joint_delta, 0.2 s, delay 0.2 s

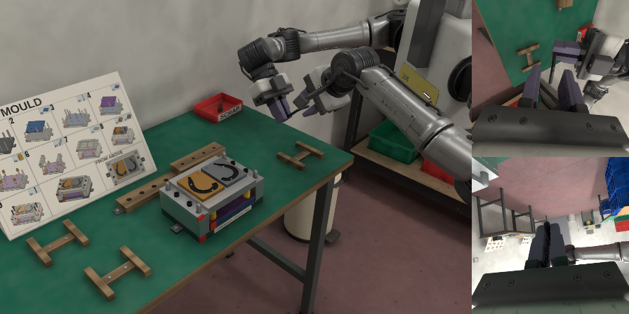R joints 80 12 -70 83 111 -75 132, 507 103 214, -30 64 -71, -90 -43 0, 6. L joints 88 59 -69 123 97 -66 89, 470 173 280, 31 -57 -76, 28 -71 65, 28. Torso joints 271. Base. Camera 788 1054 754, -14 -82 -56, -99 16 1

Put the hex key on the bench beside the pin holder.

R507518492460453427239494 L586410456507551262465538 B500500500
